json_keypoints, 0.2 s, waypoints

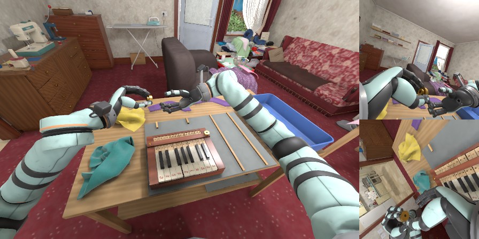R 520 -54 304, -18 94 28, 12 30 -94, 37, tips 12 15 105, 20 64 106, 5 64 105. L 508 2 325, 25 -91 -34, -95 -17 -25, 17, tips 13 -24 104, 17 -54 104, 2 -54 105. Base. Head -12 33. Camera 173 -19 548, 71 -17 -69, -20 -98 4
{"right": {"points": [542.0, -166.6, 270.8, 516.6, -62.2, 331.4, 523.6, -44.9, 277.5], "thumb": [12.5, 14.6, 104.7], "index": [19.8, 64.4, 105.6], "middle": [5.2, 64.0, 105.1]}, "left": {"points": [478.2, 110.2, 366.2, 489.9, -1.6, 320.2, 525.7, 4.6, 329.5], "thumb": [13.1, -23.9, 104.0], "index": [17.0, -54.0, 104.3], "middle": [2.1, -53.9, 105.1]}, "base": [0.0, 0.0, 0.000], "head": [-0.209, 0.584]}

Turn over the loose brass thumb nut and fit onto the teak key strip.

{"right": {"points": [539.3, -152.8, 274.9, 513.9, -48.4, 335.5, 520.9, -31.1, 281.6], "thumb": [12.6, 14.8, 104.7], "index": [19.8, 64.0, 105.6]}, "left": {"points": [478.2, 110.4, 366.2, 496.8, -0.2, 322.0, 518.8, 3.6, 327.8], "thumb": [13.3, -29.5, 102.7], "index": [16.9, -51.6, 103.6], "middle": [2.5, -50.7, 103.9]}, "head": [-0.207, 0.584]}
